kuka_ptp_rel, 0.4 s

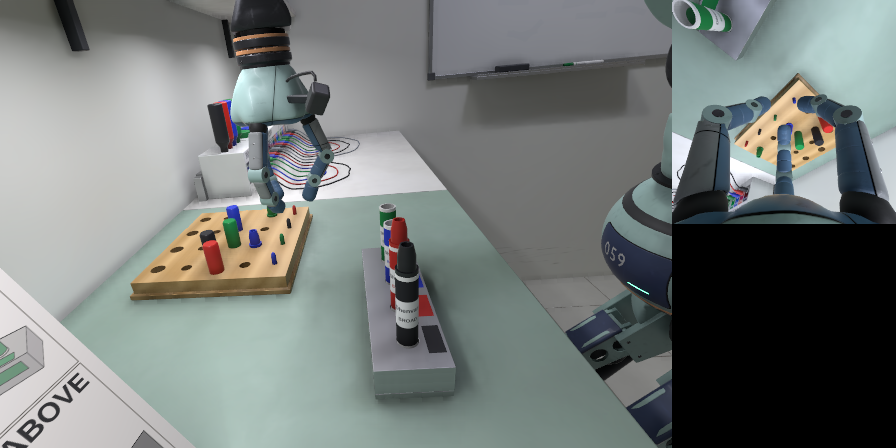R joints -9 32 73 -2 65 -2, 562 91 133, -1 0 -100, 98 19 -1, 36, tips 0 -26 147, 23 13 147, -22 13 146. Torso joints 202. Base. Camera 475 514 277, 6 -91 -41, -100 -3 -9

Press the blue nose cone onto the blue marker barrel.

PTP_REL {A1 5.29, A2 10.30, A3 -15.26, A4 1.06, A5 4.92, A6 8.13}
GRIP(36.1)
